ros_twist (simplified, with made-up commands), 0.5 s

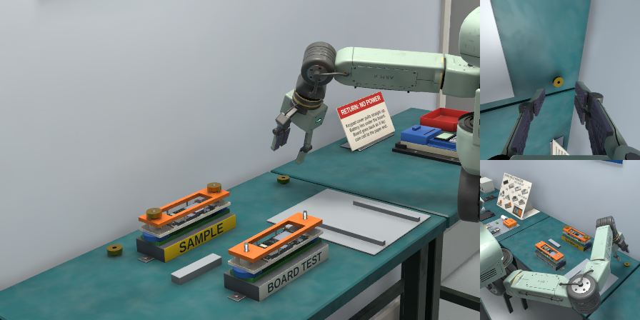R 803 -179 100, 46 -15 -88, 89 9 45, 52. Base. Camera -220 976 616, 68 -66 -33, -71 -71 -4

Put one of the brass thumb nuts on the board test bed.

twist: {linear: {x: 0.070, y: -0.034, z: -0.083}, angular: {x: 0.28, y: 0.87, z: 0.00}}
gripper: {position: 0.052}
cmd_vel: {linear: {x: 0.000, y: 0.000}, angular: {z: 0.000}}
